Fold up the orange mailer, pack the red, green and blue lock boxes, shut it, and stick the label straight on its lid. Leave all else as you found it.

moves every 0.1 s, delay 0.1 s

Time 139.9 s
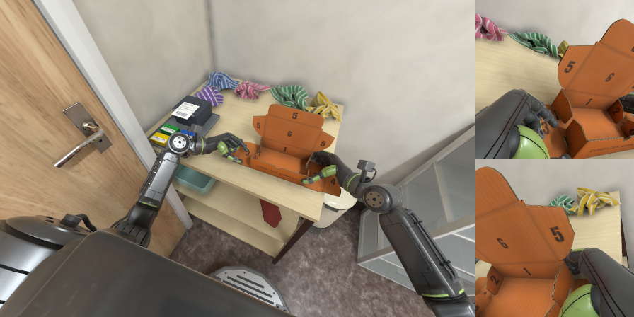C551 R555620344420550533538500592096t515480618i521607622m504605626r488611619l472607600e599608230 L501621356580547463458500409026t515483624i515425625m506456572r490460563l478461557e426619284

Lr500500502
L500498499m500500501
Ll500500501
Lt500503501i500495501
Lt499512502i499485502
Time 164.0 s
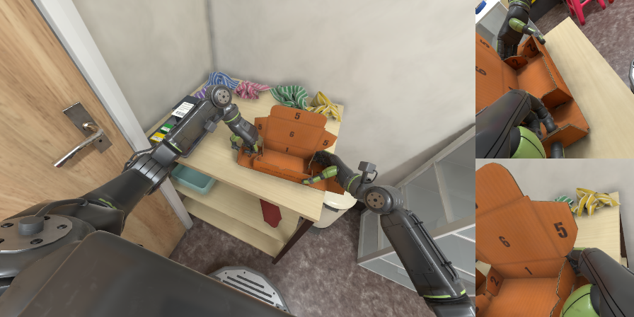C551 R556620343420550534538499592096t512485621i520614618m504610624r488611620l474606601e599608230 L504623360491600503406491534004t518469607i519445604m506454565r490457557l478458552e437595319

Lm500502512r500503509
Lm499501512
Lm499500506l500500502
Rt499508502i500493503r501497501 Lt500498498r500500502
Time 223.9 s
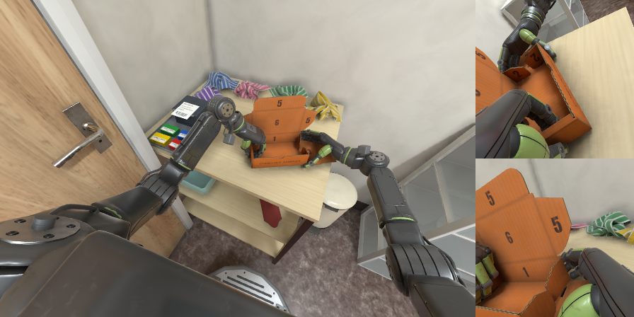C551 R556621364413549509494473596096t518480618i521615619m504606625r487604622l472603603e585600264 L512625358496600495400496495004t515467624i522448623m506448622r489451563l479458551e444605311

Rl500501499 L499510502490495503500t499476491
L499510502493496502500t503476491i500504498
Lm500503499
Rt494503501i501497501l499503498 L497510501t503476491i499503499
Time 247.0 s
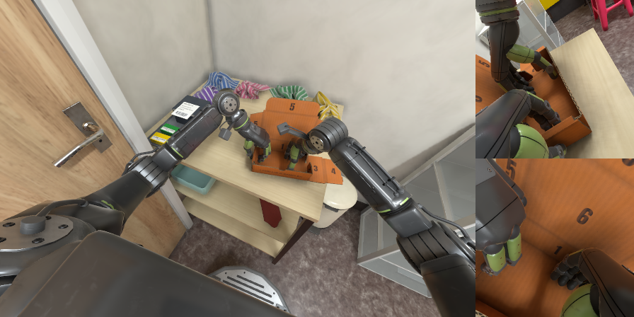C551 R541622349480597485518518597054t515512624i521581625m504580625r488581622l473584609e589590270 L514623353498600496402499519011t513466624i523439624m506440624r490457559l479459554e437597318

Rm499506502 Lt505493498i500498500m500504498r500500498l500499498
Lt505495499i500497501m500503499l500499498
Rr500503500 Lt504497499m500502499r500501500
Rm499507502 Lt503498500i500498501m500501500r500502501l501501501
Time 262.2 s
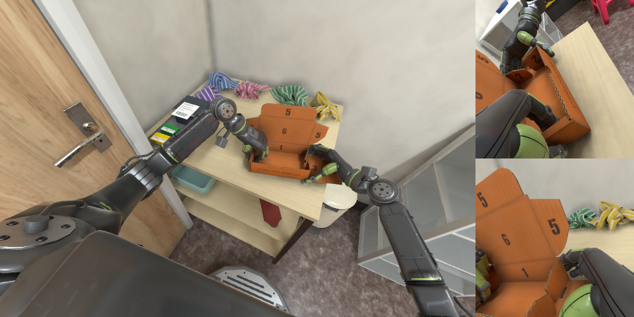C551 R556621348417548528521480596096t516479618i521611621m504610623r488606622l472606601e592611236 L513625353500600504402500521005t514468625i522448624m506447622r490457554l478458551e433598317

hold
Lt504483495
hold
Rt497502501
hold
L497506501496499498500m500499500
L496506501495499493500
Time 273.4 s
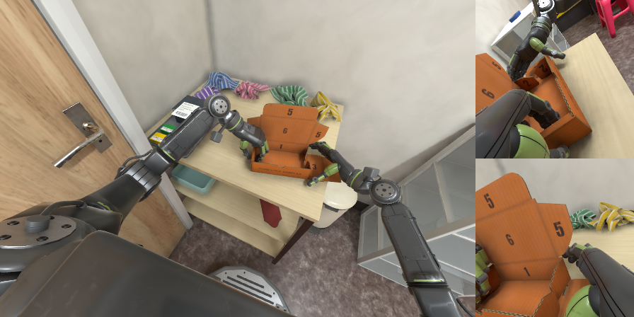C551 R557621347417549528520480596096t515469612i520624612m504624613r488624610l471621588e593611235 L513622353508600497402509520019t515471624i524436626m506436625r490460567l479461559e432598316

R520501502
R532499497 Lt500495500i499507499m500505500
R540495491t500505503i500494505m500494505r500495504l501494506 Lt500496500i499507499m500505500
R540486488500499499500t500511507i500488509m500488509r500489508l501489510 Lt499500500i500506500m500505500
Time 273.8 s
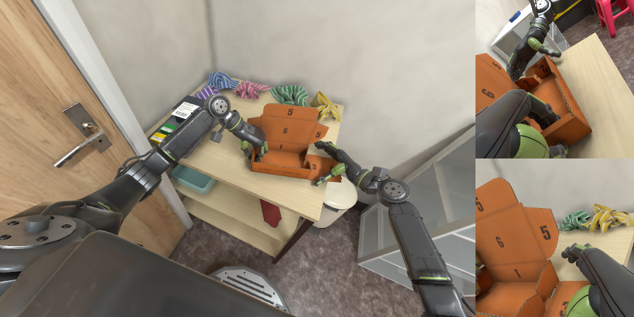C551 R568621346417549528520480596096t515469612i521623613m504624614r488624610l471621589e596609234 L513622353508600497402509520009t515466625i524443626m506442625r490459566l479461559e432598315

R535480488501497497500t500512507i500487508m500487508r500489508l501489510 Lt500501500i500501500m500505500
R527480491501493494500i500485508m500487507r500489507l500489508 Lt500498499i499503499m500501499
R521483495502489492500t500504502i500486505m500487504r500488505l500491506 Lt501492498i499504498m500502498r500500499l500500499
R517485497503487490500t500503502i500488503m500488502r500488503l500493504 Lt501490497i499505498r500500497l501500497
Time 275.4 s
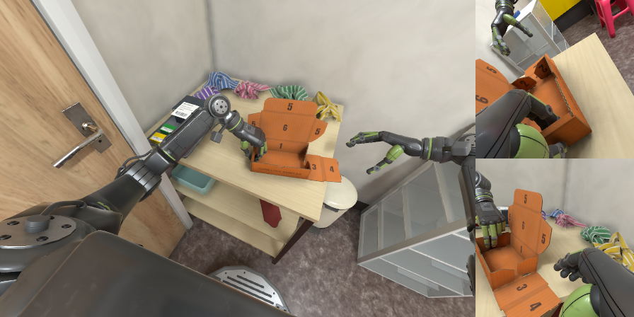C551 R594607341437578495462474589085t515498625i521598625m504597625r488598621l472598606e607586255 L513622353508600497402508520005t515465624i524445626m506445625r490459558l478459553e432598315

L499502500t501491498m500504498
L499505500r500499499
L499508499i498506498
L499510499
L499512499
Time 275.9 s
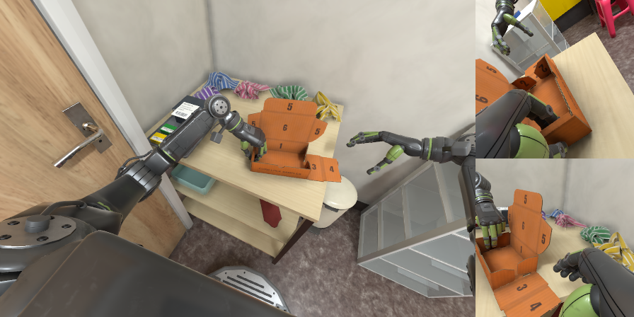C551 R594607342437578495462474589085t515497625i521597626m504597625r488598621l472598606e607586255 L513623354509600497402509520005t515465624i524445625m506445625r490457556l478458552e432599316

L499514499
L498516499
L498517499
L498517499
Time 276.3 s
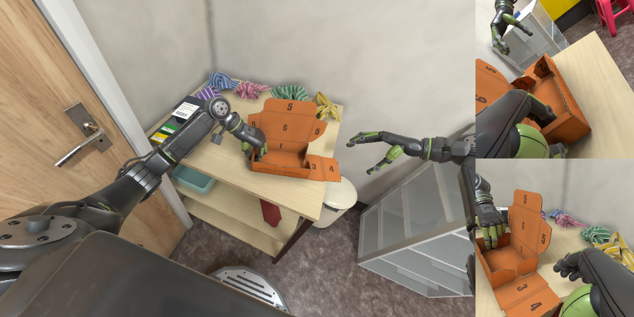C551 R594607342437578496462474589085t515497625i521597626m504597625r488598621l472598606e607586256 L513624354509600499402509520005t516466625i524446625m506446624r490457555l478458552e432599316

L498518499
L497519499
L497519499
hold
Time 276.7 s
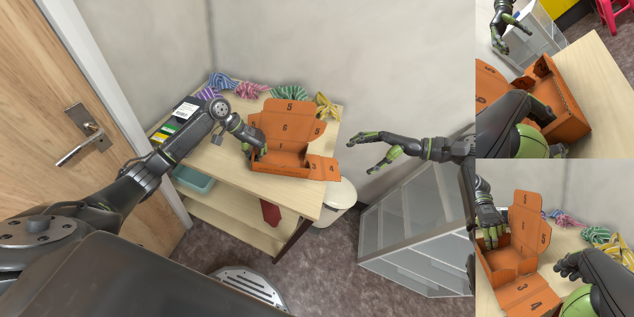C551 R594607342437578496462474589085t515497625i521597626m504597625r488598621l472598606e607586256 L513624355509600500403509520005t516467625i524447625m506446624r490457554l478458551e432599316

L497520499
hold
hold
hold
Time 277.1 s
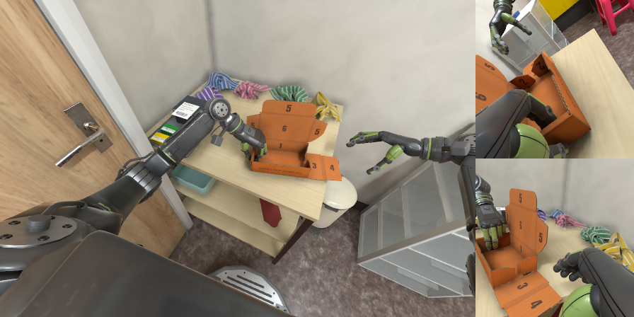C551 R594607342437578496462474589085t515497625i521597626m504597625r488598621l472598606e607586256 L513624355509600500403509520005t516467625i524447625m506446624r490457554l478458551e432599316

hold
L499509499t500487496i499505498m500503499
L500502500t501481494i498508498m499505498
L501501501497503500500t501481493i498508497m499506497
L502501502498506500500r500500501l500500499
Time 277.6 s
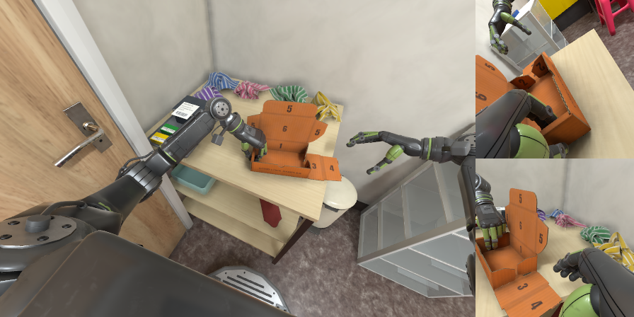C551 R594607342437578495462474589085t515497625i521597626m504597625r488598621l472598606e607586256 L513624354508600498403508521004t516466625i524446626m506446625r490457555l478458552e433598316

L503501502499509500500i498510496
Rt500493499i500506500m500507500r499506500l500505498 L504501502499511500500
R499500496502499500500t500485495i500515495m500516496r500515497l500512492 L505501503499512500500
R500501494504497499500t500486495 L505501502499512499500
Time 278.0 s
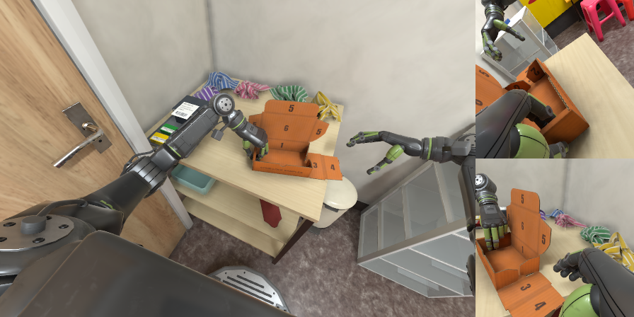C551 R594607342437578496462474589094t515493624i521601625m504601625r488602622l472600604e607586254 L515624355507600496406508534004t517465624i524445626m506447624r490457555l478458551e438595319

R500501492505497498500l499509494 L504501502500510499500
R500502491506497498500r500503499 L504501501500508500500t499486496i498509497m500504498
R500503490507496498500 Lt500495499i499503499m500501500
R500503490507495498500 Lt500501500i500499500m500499500
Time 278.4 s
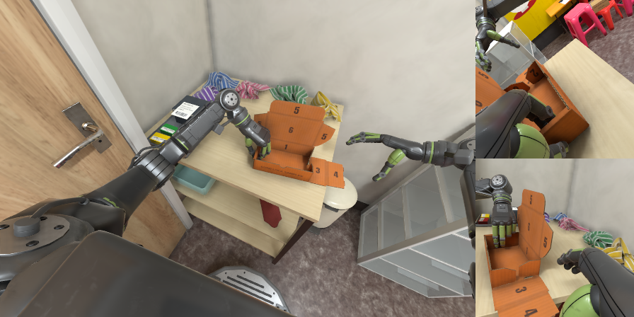C551 R594608338440580499457468584096t515481620i521612621m504613621r488613618l472609599e607588251 L517624356507600495412509546005t517466625i524445626m506447624r490457556l478458551e442593321

R500502490507496498500 Lt500503500i500497500m500497500
R500502490507496498500 Lt500499500i500500499m500500499
R500503490507496498500 L499500499504499503500t500501500i500498500m500498500
R500503490507496498500 L498499499508497505500t499506500i500491500m500492501r500501502l500501501
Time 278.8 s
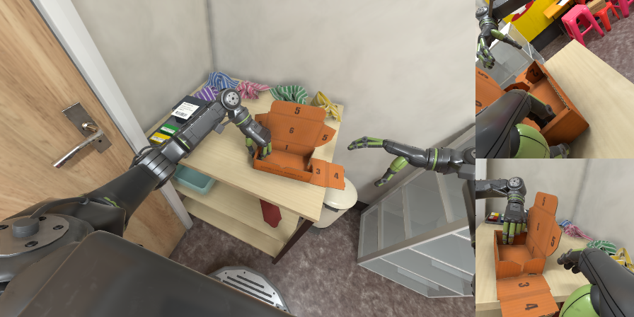C551 R594610334442582504450461577096t515481619i521612621m504613621r488613618l472610599e608591247 L517624356507600496412508546008t517468625i524444626m506445624r490457555l478458551e441593321

R500502490507496498500 L497498499509495506500t498507499i500490500r500502505l501501504
R499502490507496498500 L497497499508495506500t498503500i500494500m500493501r500501503l501501503
R500502490507496498500 L500498498505498504500t499501500i500496500m500494501r500502507l501501505
R500503490507496498500 L502498498t500503500i500496500m500493500r500501506
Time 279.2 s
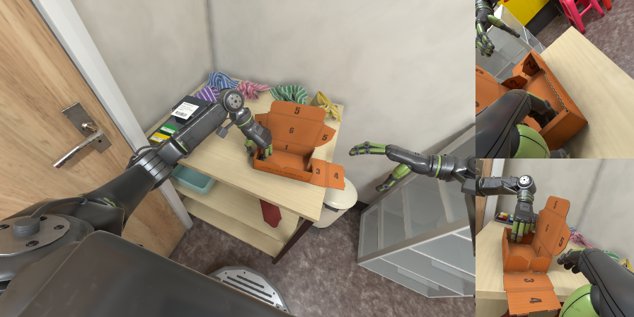C551 R595611331444583510444454570096t515481619i521612621m504613621r488613618l472610599e608593243 L516624356498600508409495541023t515473625i524434626m506437625r490459560l478460554e439593321

R500503490507496498500 L502498498t500503500r500501505l500500503
R500503490507496498500 L502499498t500504500i500496500m500496500r500500503l500500502
R500502491506496498500 L502500498t500504500i500496500m500496500r499500503
R500502490506496498500e502500493 L502500498t500504500i499496500m500495500
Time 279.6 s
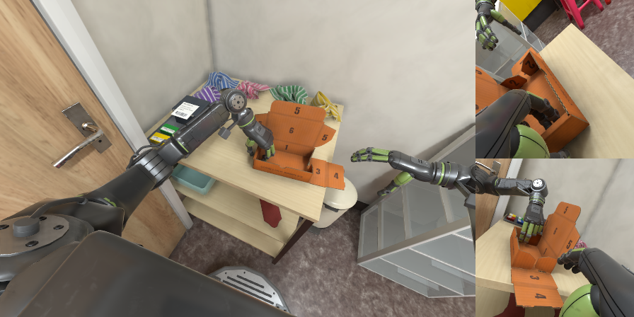C551 R595613327446583515439449561096t515481619i521612621m504613621r488613618l472610599e608595239 L517624356497600509409494541032t515477625i524429626m506430625r490460565l478460558e440593321

R500502490507496498500e502501492 L502499498t500505500i500496500m500495500l501500501
R500503490507496498500 L502499498t500505500i500496500m500496500
R500503490507496498500 L502499498t500505500i500495500m500496500r500500499l500501501
R500502490507496498500 L502498498t500504500i500496500m500496500
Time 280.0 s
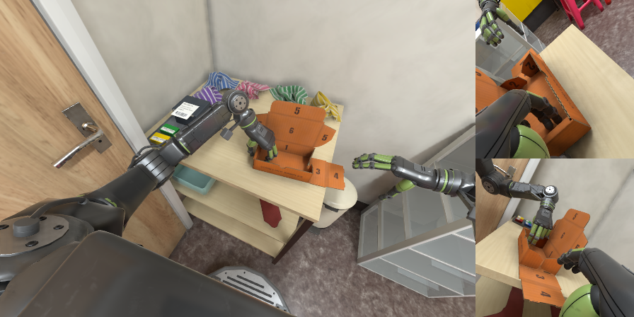C551 R596615323448583521434445551096t515481619i521612621m504613621r488613618l472610599e608596235 L518624355497600509409494541043t515482625i524424626m506424625r490460567l479460559e441593321

R499503490507496498500 L502498497t500505500i500495500m500495500
R499503491507496498500 L502499498t500504500i500496500m500496500
R500502493505497498500 L502499498t500505500i500495500m500495500l501500500
R500501494503498498500 L502499498
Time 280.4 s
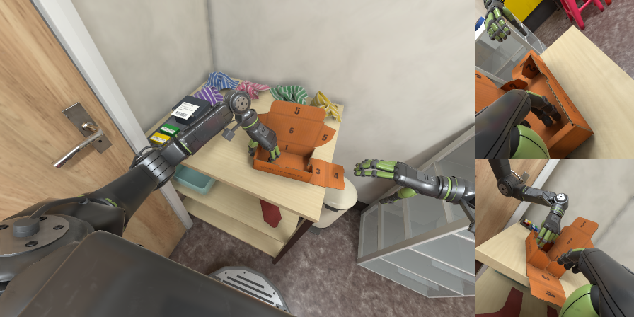C551 R596616319449582527429443541096t515481619i521612621m504613621r488613618l472610599e608597233 L519624354497600509409494541054t515488625i524418626m506418625r490460566l478461560e442594321

R499500496502499499500 L501502498
R499499499501499500500 L499505499
L498507500
L498508500
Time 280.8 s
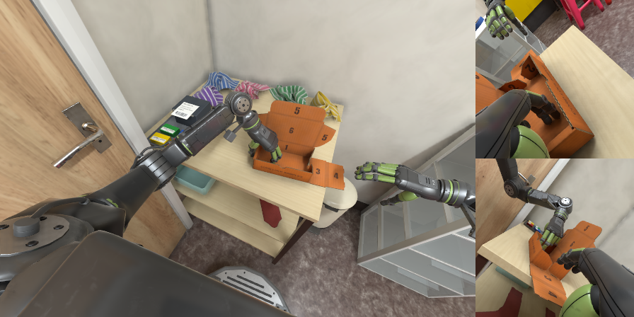C551 R596617318449582528428442539096t515481619i521612621m504613621r488613618l472610599e608598232 L520625354498600509409494541059t515490625i524416626m506416625r490460566l479461560e442594320

hold
R499499500 L498508500
Li500499500
hold
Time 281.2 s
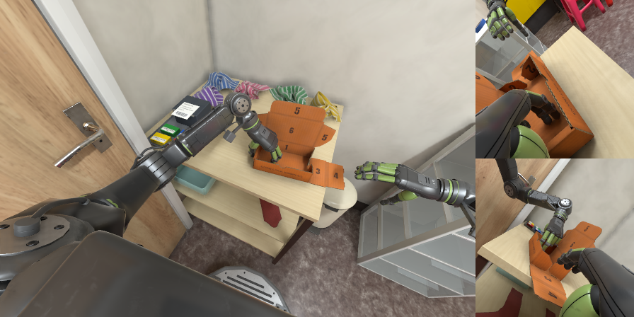C551 R596617319449582528428442539096t515481619i521612621m504613621r488613618l472610599e608598233 L521625354499600508409496541059t515490625i524417625m506416625r490460566l479461560e442594321

Li499498500
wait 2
R499499501
hold
Li499498501
R499500500
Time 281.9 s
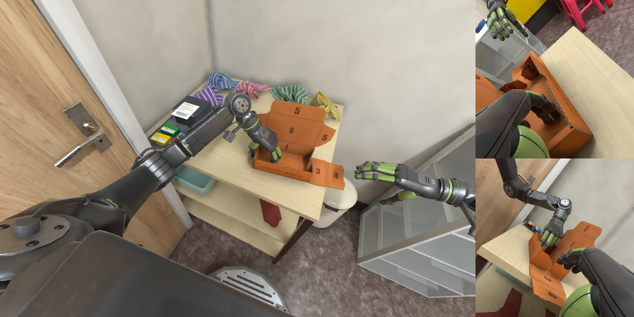C551 R596617319449582528428442539096t515481619i521612621m504613621r488613618l472610599e608598233 L521625354499600508409496542059t515491625i524417625m506416625r490460566l479461560e442594321

Li499497501
hold
Rt500502501i501498501m500499501r499491502
Rt500504502i502496502m501497502r499463500l501480508
Rt501506503i503495503m502495503r501434476l505445501
Rt501506503i502496503m502495503r503441450l507433473
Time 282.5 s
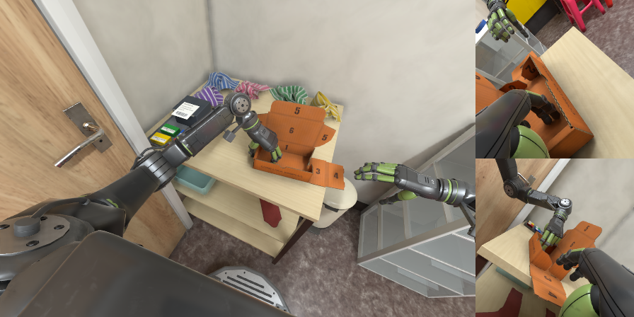C551 R596617319449582528428442539096t515484621i523609623m505610623r489571616l474583607e608598233 L521625354499600508409496542059t515491625i523417626m506416625r490460566l479461560e442594321

Rt500503502r500469454l504456456 Li500496500
Rr500495475l501485465
Rm500499500r501500495l500499486
Rr501500498l501500497
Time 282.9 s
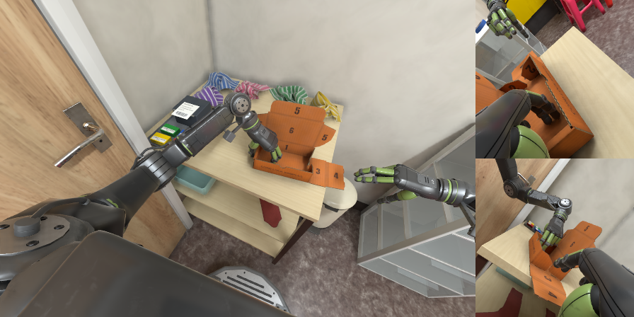C551 R596617319449582528428442539096t515488623i524604625m506607625r489540570l478538564e608598233 L521625354499600508409496542060t515491625i524416625m506416625r490460566l479461560e442594321

Rr501500498l501500498
hold
Rr500500498l501500498
Rr500500498
Rl500500498 Li499496500
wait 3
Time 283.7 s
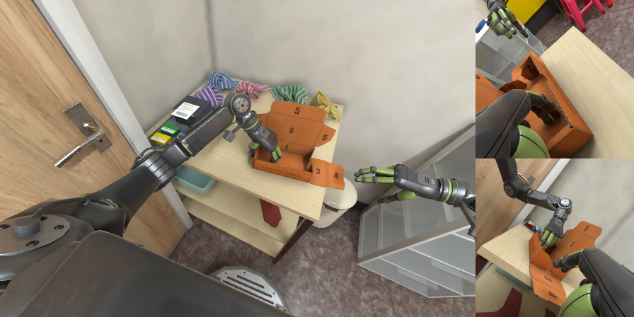C551 R596617319449582528428442539096t515488623i524604625m506606625r490540566l479539560e608598233 L521625354499600508409496542060t515491625i524416625m506416625r490460566l479461560e442594321

hold
Li500496501
hold
hold
hold
hold
hold
hold
Li499495500
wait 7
R499499499 L499507499
R498499496 L498507496 B503500500
R497499493 L497507493 B507499501
R497499491500501500500 L496507491 B510499502
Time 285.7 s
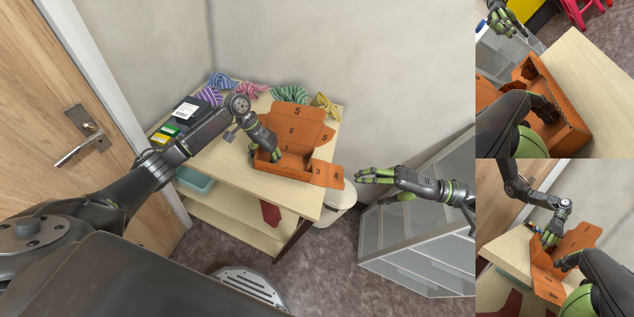C551 R596617317449582528428442539096t515488623i524604625m506606625r490540566l479539560e608598232 L520625353499600508409496541060t515491625i523416625m506416625r490460566l479461560e442595321

R497500489 L496507490i501495501 B511499502
R496500488 L496507489501500502500 B512499502
R496499490 L496507490 B511499502
R497499493 L497508492 B508499501
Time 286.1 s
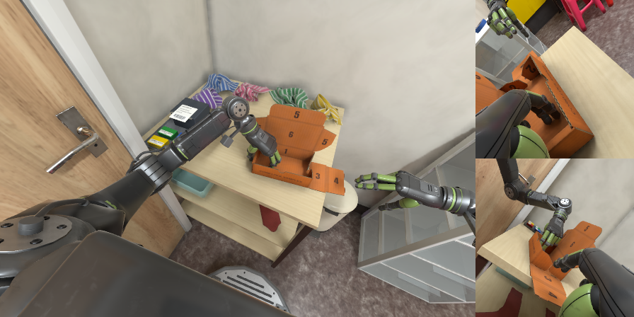C551 R594617312450582528429442539096t515488623i524604625m506606625r490540566l479539560e608599225 L519625349499600508409496542060t515491625i524416626m506416625r490460566l479461560e439597319

hold
R499499498 L498508498i499494500
L498508499i498493499
hold
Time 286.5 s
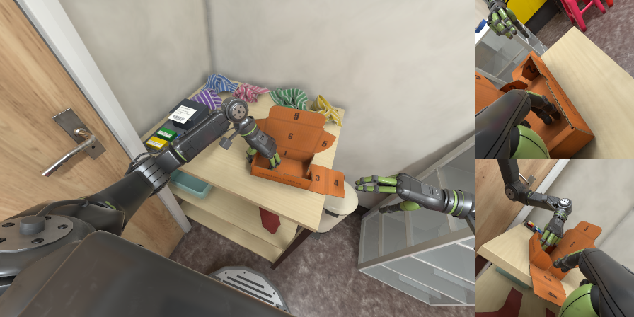C551 R594617311450582528429442539096t515488623i524604625m506606625r490540566l479539560e608599224 L518625348500600508409496542059t515491625i524417626m506416625r490460566l479461560e438597318

Li499493499
Li500493500
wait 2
L500499500500500500500i500493501
R500500501t500503501i500499500m500497500
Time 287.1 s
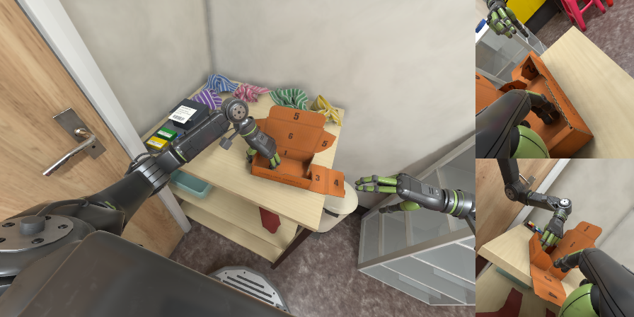C551 R594617311450582528429442539096t515488623i524604625m506606625r490540566l479539560e608599224 L518625348499600508409496542060t515491625i523416625m506416625r490460566l479461560e438597318

R503501510500497500500 Li500498500
R507502520500493500500 Li500504500
R509502526500491501500 L498500499i500504500
R509503525501491501500t500503501i501501499m500497500 Li500505500
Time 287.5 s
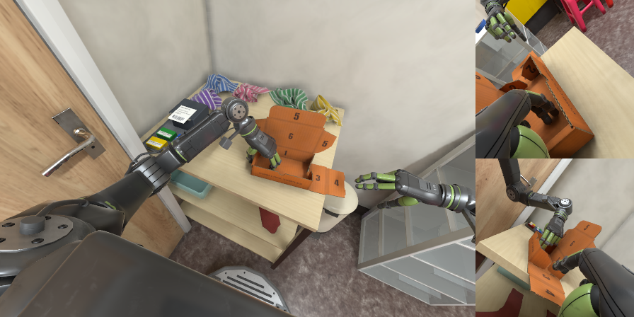C551 R596618317447581524426442535096t515490624i523599626m506604625r490540566l479539560e607596238 L518625347500600508409496542062t515491625i523411625m506416625r490460566l479461560e438597318

R506505515501494501500t500506501i500503499l500501500 Li500505500
R502506504501498501500t500504500i500503499m500496500 Li500506500
R501507498501500501500t500502500i500502499m500497500
R502507498501501502500t500503500i501501499m500495500
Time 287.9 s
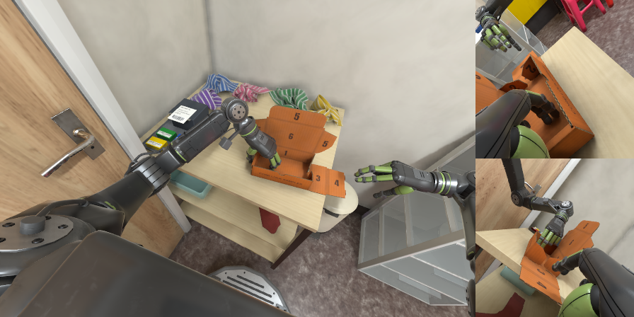C551 R598621322443580522426440528088t515496625i523598627m506600625r490540566l478539560e606593246 L518625347500600508409496542060t515491625i523415625m506416625r490460566l479461560e437597317

R501507499t500503500i501502499 Li501503500
R501507499500500502500t500504500i500499498m500495500
R501507499501500502500i500499498m500499500
R501507499501500502500t500504500i500505498m500497500r500500499l501500499
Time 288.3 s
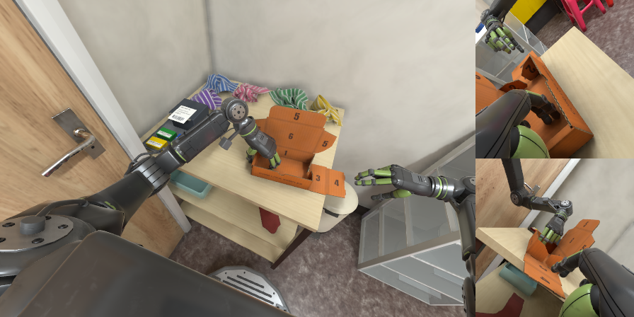C551 R599624322441577522428437528080t515499625i523594627m506594625r490540566l478539560e605593248 L518625347500600508409496542059t515491625i524417625m506416625r490460566l479461560e437597318

R499509499t500502500i500503499m500496500r500499500l501500500 Li500501500
R497512500501500501500t500504500i500495500m500495500r500499500
R496513501501500502500t500504500i500489500m500495500r500500501
R495513501501500502500i500489500m500495500r500501500
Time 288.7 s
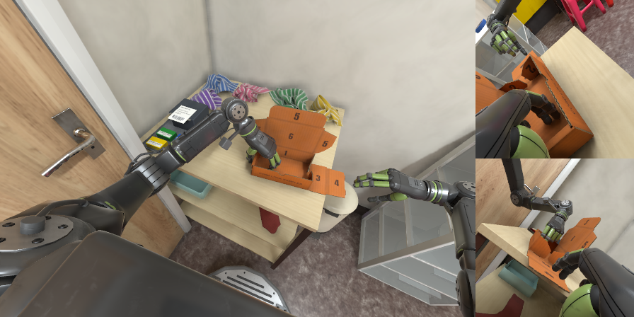C551 R599629322439575524430434527073t515503625i523593626m506590625r490540566l479539559e603593251 L518625347499600508409496542059t515491625i524417625m506416625r490460566l479461560e437597318

R494510501t500504500i500496500m500495500
R492507501500500500500i500496500m500495500 Li499500500
R492507501t500503500i500496500
R492507502t500504500
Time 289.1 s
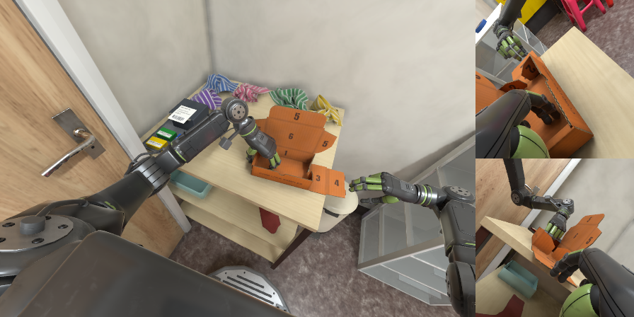C551 R597634323438574524431433527062t515507625i523585626m506584625r490540566l479539560e602594253 L518625347499600508409496542059t515491625i524417625m506416625r490460566l479461560e437597318

R488503503t499500500i501500500
R483499505t500505500i500498500m500496500r500500499l500500499 Li500499500
R486493503t500502500i500500499m501500500r500499500l500499500
R491486502t500505500i500497500m500499500r500500499
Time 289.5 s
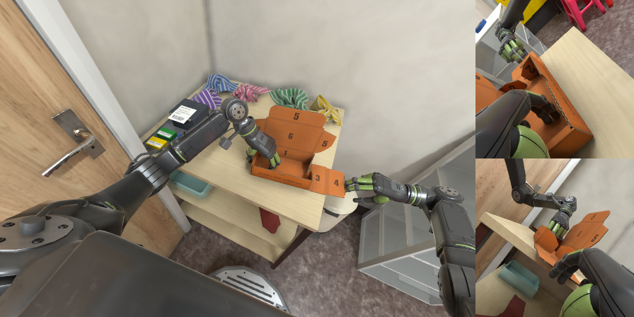C551 R592635325438575524430433527054t515511625i524581626m506580625r490540566l479539559e600597251 L518625347499600508409496542059t515491625i523418625m506416625r490460566l479461560e437597318

R487477504t500499500i500502500m500504501r500500501
R479469507t500499500m500505501e501505489 Li501497500
R476473507m500507501
R476481506i501504500m500507501l500501500 L501500499i500501500m500502500
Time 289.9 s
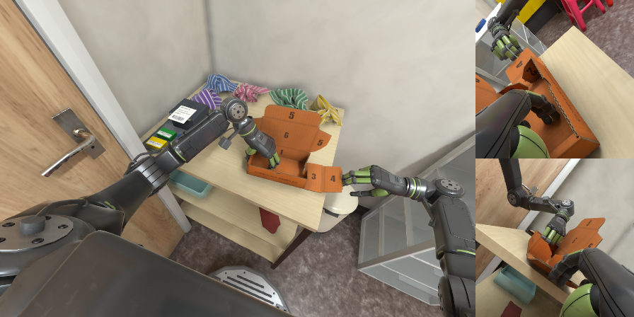C551 R586625327438574524431433527053t515512625i523581625m506579625r490540566l479538560e600599247 L518625348499600508409496542064t516496624i524417625m506416625r490460566l479461560e437597318

R484491503m501506501 Lt500488500i500505500m500505499r500499498l500500498
R493497501i500500501m501505501 Lt500482499i499509500m500507499r501500497
Ri500499500r500500499 Lt500481499m500506499l501500497
Rm500502500 Lt500485500r500500497l501499497
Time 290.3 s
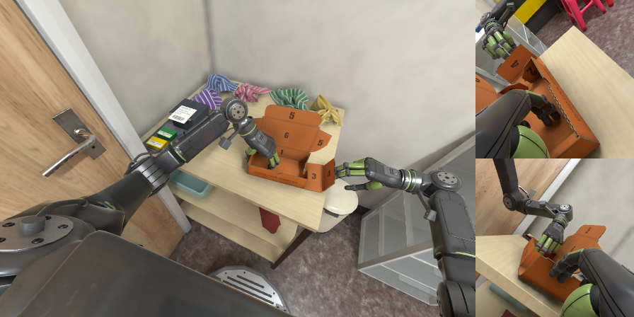C551 R581621329438574524431433527058t515511625i524583626m507585626r490540567l479539560e600600246 L518625348499600508409496542054t516491624i523421625m506421624r490460564l479461558e438597318

Rm500500499 Lt500492500i500503500r500500497
Rm500499500 Lt500496500i500501500m500499501r500500497l500499498
Rm500498500 Lt500498500m500498501r500500497l500500498
R500500499t500492500i500508500m500507500 Lt499500500i501499500m500497501r500499498l500499498
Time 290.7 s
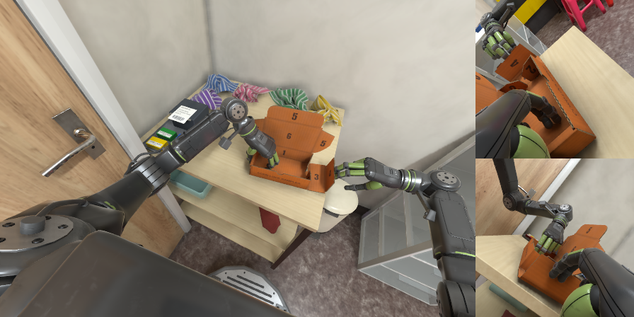C551 R581621329438574524431433527057t515511625i524582625m507585625r490540566l479539560e600600246 L518625348499600508409496542048t516487625i523424625m506423625r490460561l479460554e437597318

R502500499t500480499i500520500m500522499 L500498499i501498500l500499500
R504499498500500500500t500480499i500520499m500527498 L499497500500499500500t500501500m500498500r499499500l500500501
R506498497i499514498m499518498 L500496500501496500500t500502500i500496500m500497500r500500502
R507498497m499506499 L501497500502492501500t500504499i500492500m500494500r500500504l501502503
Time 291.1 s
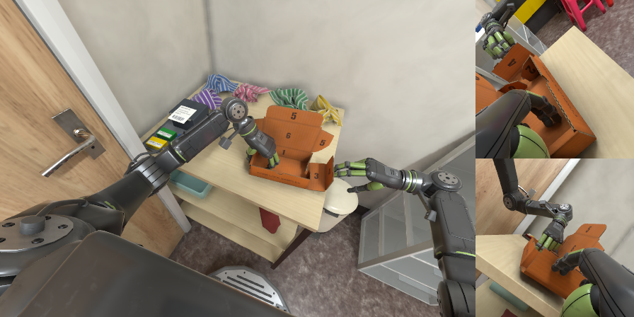C551 R583622328437574524431433527096t515492624i524602625m507606625r490540566l479539560e600600246 L518624348499600508409496540052t515489625i524423625m506420625r490459560l478459554e437597317

R507498497500499501500i500501500m500501500 L502498499502490502500t500504499i500490500m500493500r500500504l500501503
R508497496m500500501 L502498499501491502500t500504500i500490500m500493500r500499503
R508497496m500499501 L502499499501495501500t500505500i500490500m500495500r500500502l500500502
R508498497501500500500 L502499498t500506500i500490500m500495500r500500502
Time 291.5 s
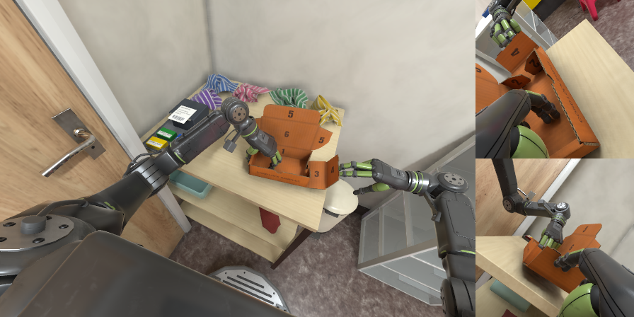C551 R587621327436573524431432526096t515490624i524605625m506608625r490540566l479539560e601598247 L519624348496599510404493528067t515495624i524413625m506412625r490459564l478461557e437598317

R508497497m501499500 L502499498t500506500i500490500m500496500l500500502
R507496497501500501500 L502499498t500508500i500490499m500494500r500501501
R506496498501500502500m500499500 L502499499t500506500
R504495499501500502500 L503499498t500507500i500493499m500495500
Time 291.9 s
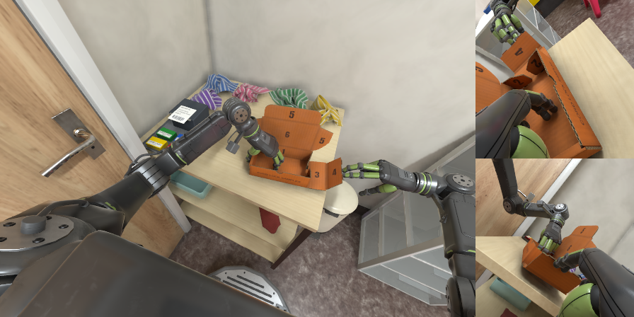C551 R590620326435572525432431525096t515490624i524604625m507606625r490540566l479539560e602597248 L520623347496599510404493528086t515504624i524401625m506406625r490460566l478461559e438598317

R501494499501499502500m500498500 L503499498i500497500l501500500
R499495499501500503500m500499500 L502499498m500495500
R499494500501500503500 L502499498i500502501
R499492500501500503500 L502499498t501502499i500499500m500494500
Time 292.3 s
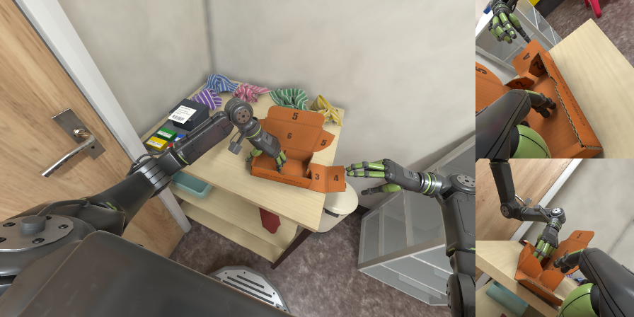C551 R591619326432569526435428524096t515490624i524604625m506605625r490540566l479539560e602597249 L521624347495599511404493528096t515510624i524397625m506400625r490460566l479461559e439598317

R498491500501500503500 L502499499i500499500m500496500
R498492500501500503500 L502500499t500501500
R498493500501500503500 L501503499
R498494500501500503500 L500505499
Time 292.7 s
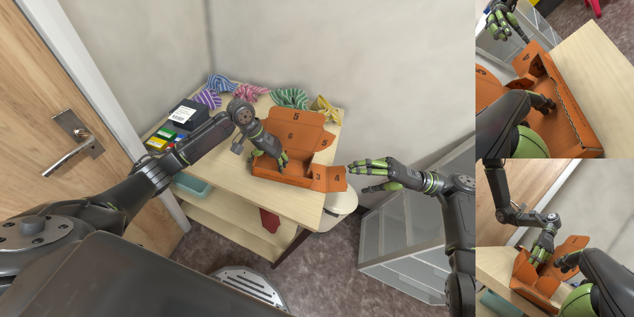C551 R591615326429565526439424523096t515490624i524604625m506605625r490540566l479539560e602597249 L523624346496599511404493528096t515512623i524396625m506396625r490460566l479461559e440598317

R498495500501500503500 L502504498t500498501
R497496501501500503500 L505502497
R496500501501500502500 L509502496
R495503502501500502500 L511502495t501497501
